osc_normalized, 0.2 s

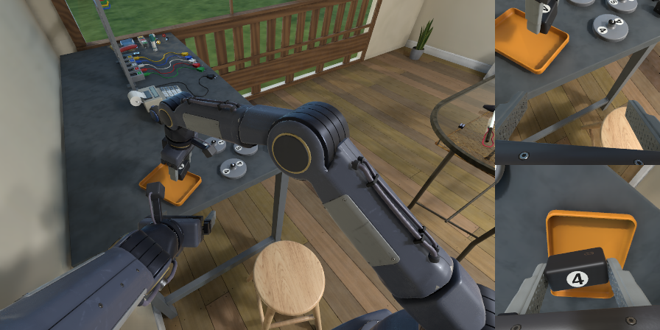R 696 -32 89, 25 13 -96, -57 82 -4, 61. L 509 23 122, 60 -45 -67, -60 -80 1, 106. Camera 177 60 594, 59 -37 -72, -56 -82 -4

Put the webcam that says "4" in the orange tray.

[0.007, 0.105, -0.149, -0.008, 0.083, -0.124, 0.14, -0.015, 0.035, 0.008, 0.007, 0.001, 0.005, -0.92]
